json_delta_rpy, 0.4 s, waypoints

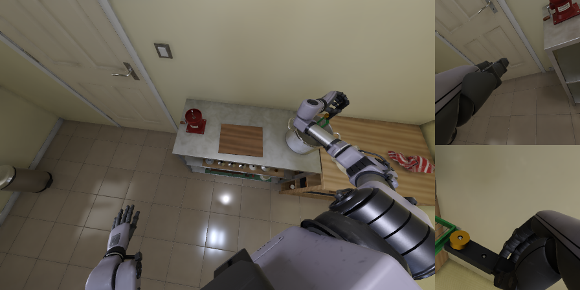R 258 -768 399, -69 -67 -27, 71 -71 -4, 19, tips 15 29 124, 22 64 126, 5 63 125, -12 63 122, -31 62 109. L 301 340 264, 0 0 -100, -99 15 0, 28, tips 55 -104 74, 30 -143 97, 5 -150 106, -20 -144 97, -44 -120 89. Base. Head -32 69. Camera 207 -29 1005, 31 -19 -93, -53 -85 0

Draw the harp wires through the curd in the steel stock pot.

{"right": {"position": {"x": 0.2, "y": 0.0, "z": -66.7}, "rotation": {"roll": 0.1, "pitch": 0.0, "yaw": 0.2}, "grip": 0.05, "thumb": {"thumb_x": 6.6, "thumb_y": 49.0, "thumb_z": -30.0}, "index": {"index_x": -3.0, "index_y": -30.0, "index_z": -14.0}, "middle": {"middle_x": 0.0, "middle_y": -16.1, "middle_z": -7.2}, "ring": {"ring_x": 1.0, "ring_y": -7.9, "ring_z": -2.5}, "little": {"little_x": -3.1, "little_y": -1.6, "little_z": 0.2}}, "left": {"position": {"x": 0.2, "y": -0.3, "z": 0.0}, "rotation": {"roll": -0.1, "pitch": 0.0, "yaw": 0.0}, "thumb": {"thumb_x": 0.1, "thumb_y": 0.0, "thumb_z": 0.0}, "index": {"index_x": 0.0, "index_y": -0.8, "index_z": -0.7}, "middle": {"middle_x": 0.0, "middle_y": -3.3, "middle_z": -4.4}, "ring": {"ring_x": -0.4, "ring_y": 0.0, "ring_z": 0.0}, "little": {"little_x": -1.0, "little_y": -3.0, "little_z": -3.9}}, "base": {"forward": 0.3, "left": 0.0, "turn_left": 0.0}}
